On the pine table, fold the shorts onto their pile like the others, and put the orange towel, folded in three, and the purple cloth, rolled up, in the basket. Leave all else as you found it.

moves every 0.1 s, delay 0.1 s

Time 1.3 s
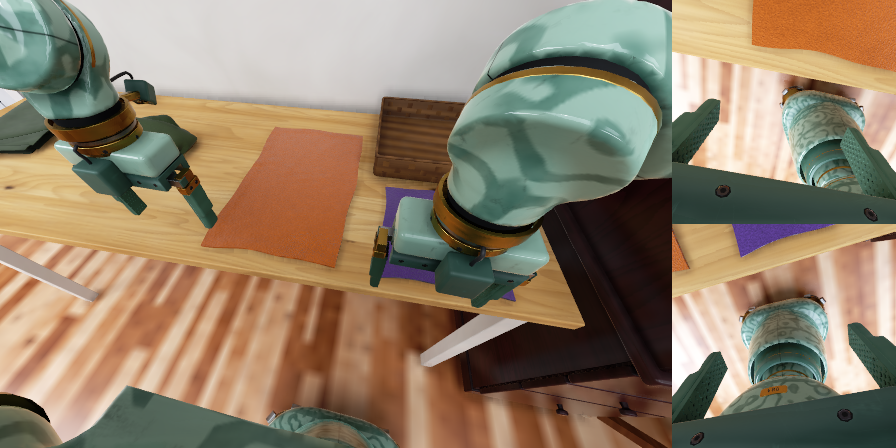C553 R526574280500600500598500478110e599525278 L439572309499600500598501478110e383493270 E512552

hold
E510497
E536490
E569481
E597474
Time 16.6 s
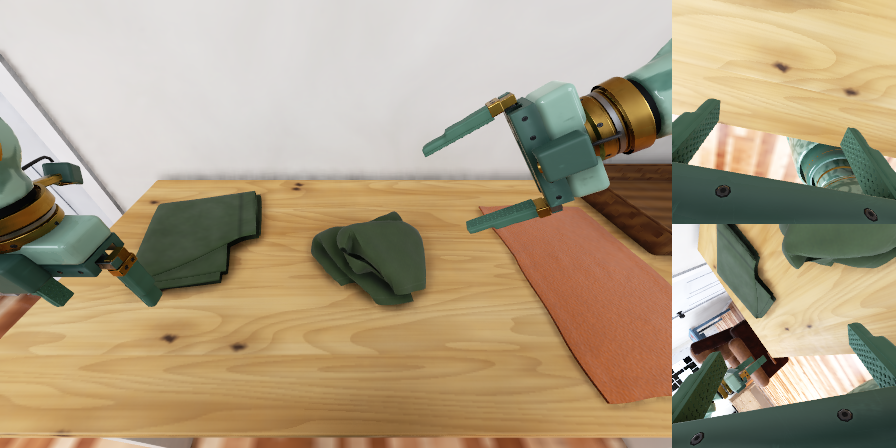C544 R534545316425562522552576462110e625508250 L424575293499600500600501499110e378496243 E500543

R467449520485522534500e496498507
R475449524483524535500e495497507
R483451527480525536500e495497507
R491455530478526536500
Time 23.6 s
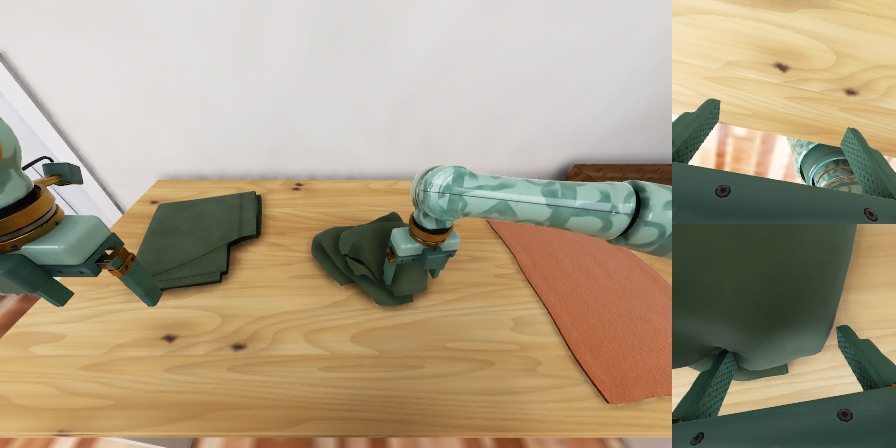C544 R540612324500600500599500515091e603546289 L424575293499600500600501499110e378496243 E500543

R500510500500500500497
R500503500500500500509
R500501499
hold
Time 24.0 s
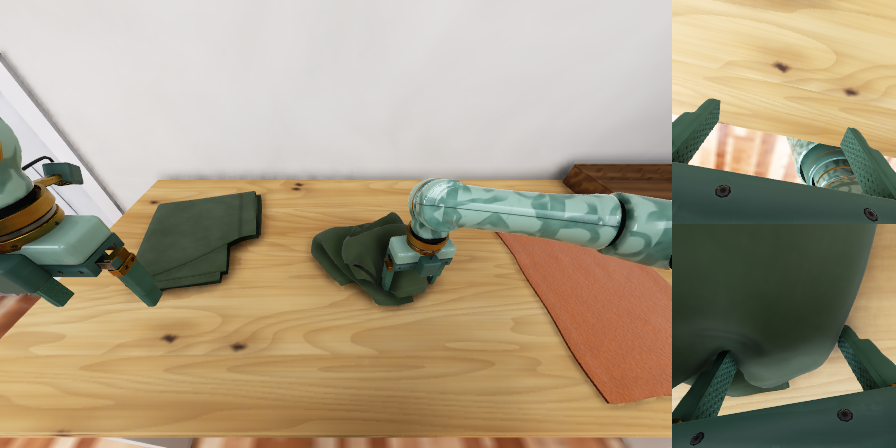C544 R540616324500600500599500515091e603549289 L424575293499600500600501499110e378496243 E500543

hold
R500501499500500500490
hold
R501500499500500499509
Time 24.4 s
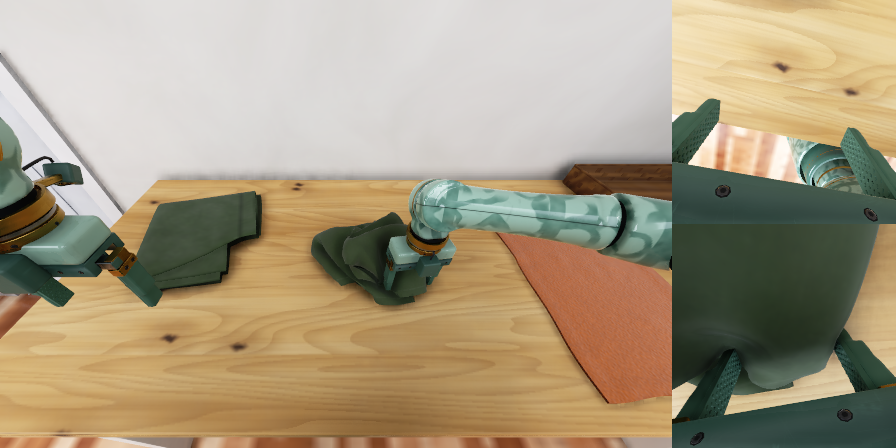C544 R540616324499600500599501515081e603549289 L424575293499600500600501499110e378496243 E500543

hold
hold
hold
R500501499500500500490
R500501499500500500490
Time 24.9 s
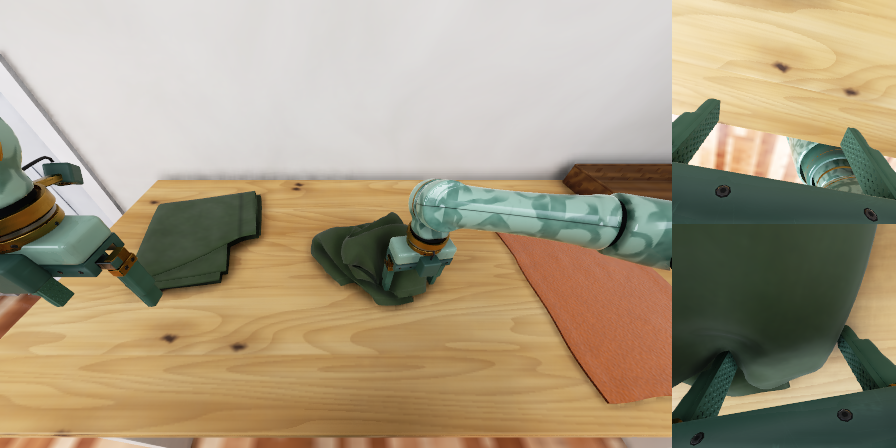C544 R540616324500600500599500515091e603549289 L424575293499600500600501499110e378496243 E500543

R500500499500500499490
R501500500500500499492
hold
hold
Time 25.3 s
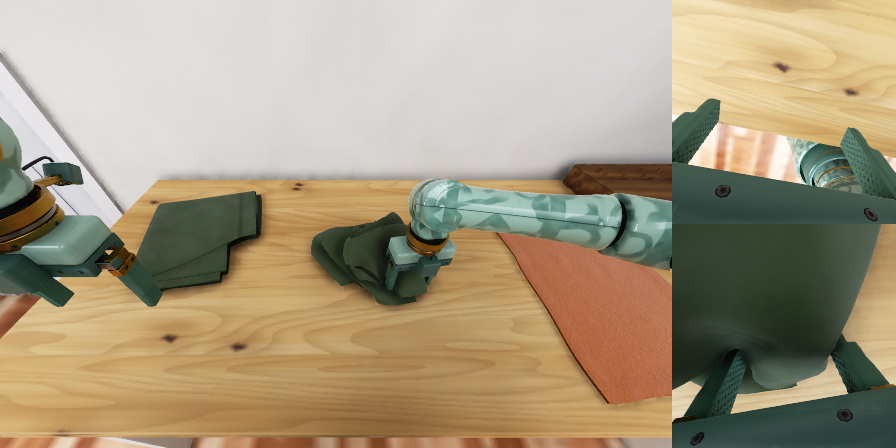C544 R540616324499600500599501515073e603549289 L424575293499600500600501499110e378496243 E500543

R501501499500500499490
R501501499500500499490
R501500499500500499495
hold
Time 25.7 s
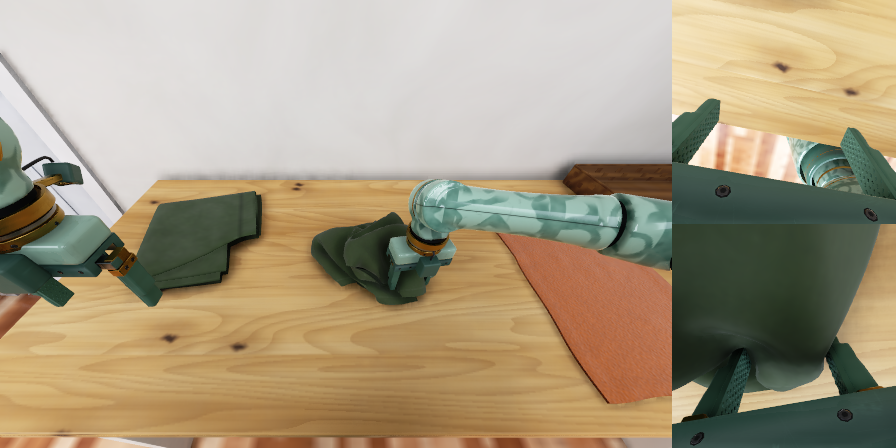C544 R540616324499600500599500516064e603549289 L424575293499600500600501499110e378496243 E500543

hold
hold
R500501500500500500490
R500501500500500500490
